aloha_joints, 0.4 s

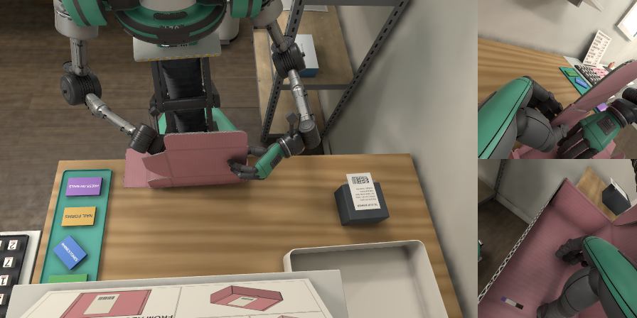R joints 25 21 -36 107 54 -80 -42, 396 2 797, 1 1 -100, 8 100 1, 83, tips 15 -2 125, 22 96 126, 4 96 125, -13 96 122, -27 96 107. L joints 18 30 -4 98 97 -72 9, 470 124 935, -34 -86 -38, -93 38 -2, 4, tips 16 -32 122, 21 -51 124, 2 -51 124, -13 -51 123, -28 -51 110. Torso joints 251. Base. Camera 818 50 1696, -42 11 -90, 15 99 5
[0.311, 0.519, -0.069, 1.713, 1.687, -1.258, 0.160, 0.04, 0.016, -0.032, 0.122, 0.021, -0.051, 0.124, 0.002, -0.051, 0.124, -0.013, -0.051, 0.123, -0.028, -0.051, 0.110, 0.437, 0.361, -0.634, 1.867, 0.939, -1.389, -0.730, 0.87, 0.015, -0.002, 0.125, 0.022, 0.096, 0.126, 0.004, 0.096, 0.125, -0.013, 0.096, 0.122, -0.027, 0.096, 0.107, 0.251, 0.000, 0.000, 0.000]

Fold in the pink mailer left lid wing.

[0.315, 0.525, -0.063, 1.698, 1.698, -1.272, 0.152, 0.05, 0.016, -0.032, 0.122, 0.021, -0.053, 0.124, 0.002, -0.052, 0.124, -0.013, -0.054, 0.123, -0.029, -0.055, 0.109, 0.437, 0.356, -0.644, 1.838, 0.926, -1.382, -0.734, 0.85, 0.015, 0.001, 0.124, 0.022, 0.096, 0.126, 0.001, 0.100, 0.127, -0.013, 0.096, 0.122, -0.027, 0.096, 0.106, 0.251, 0.000, 0.000, 0.000]
